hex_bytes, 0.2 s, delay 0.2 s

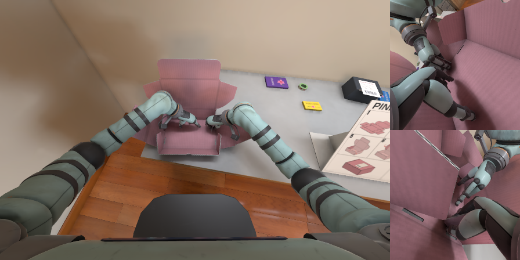R 80 567 363, 0 98 18, -95 -6 31, 0, tips 11 30 104, 17 39 104, 7 40 105. L -26 562 369, 0 99 14, -100 0 2, 51, tips 16 2 105, 13 -89 104, 5 -36 63. Base. Head 0 52. Camera 582, 0 85 53, 100 0 0

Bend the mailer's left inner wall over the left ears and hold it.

8047FF7FB800800800FE18008008008008008008008008008248CF6818008008004337ED8387F8800800800800800800800800800800800
